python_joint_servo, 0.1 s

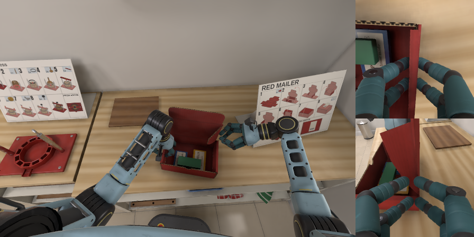R joints 10 19 -1 84 80 -92 4, 457 -145 124, 2 87 -49, 100 -3 0, 5, tips 19 -15 127, 19 6 127, -19 7 128, -19 -9 129. L joints 9 3 -28 98 7 -105 -63, 408 94 48, 0 0 -100, 3 100 0, 2, tips 18 8 130, 19 -11 131, -19 -12 131, -19 6 130. Torso joints 797. Base. Head 6 54. Camera 126 7 688, 58 6 -81, 10 -99 0
right.servo_j([0.182, 0.325, -0.017, 1.466, 1.388, -1.598, 0.069])
right.gripper.move(0.005)
right.move_thumb(0.019, -0.015, 0.127)
right.move_index(0.019, 0.006, 0.127)
right.move_middle(-0.019, 0.007, 0.128)
right.move_ring(-0.019, -0.009, 0.129)
left.servo_j([0.165, 0.047, -0.482, 1.703, 0.119, -1.827, -1.102])
left.gripper.move(0.002)
left.move_thumb(0.018, 0.008, 0.130)
left.move_index(0.019, -0.011, 0.131)
left.move_middle(-0.019, -0.012, 0.131)
left.move_ring(-0.019, 0.006, 0.130)
torso.move(0.797)
base.move(0.000, 0.000, 0.000)
head.move(0.102, 0.940)

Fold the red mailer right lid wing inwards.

right.servo_j([0.205, 0.426, -0.017, 1.657, 1.290, -1.685, 0.245])
right.gripper.move(0.026)
right.move_thumb(0.019, -0.024, 0.130)
right.move_index(0.019, 0.021, 0.129)
right.move_middle(-0.019, 0.022, 0.130)
right.move_ring(-0.019, -0.023, 0.131)
left.servo_j([0.167, 0.045, -0.480, 1.700, 0.116, -1.826, -1.094])
left.gripper.move(0.000)
left.move_thumb(0.019, -0.020, 0.113)
left.move_index(0.019, 0.028, 0.102)
left.move_middle(-0.019, 0.027, 0.102)
left.move_ring(-0.019, -0.025, 0.108)
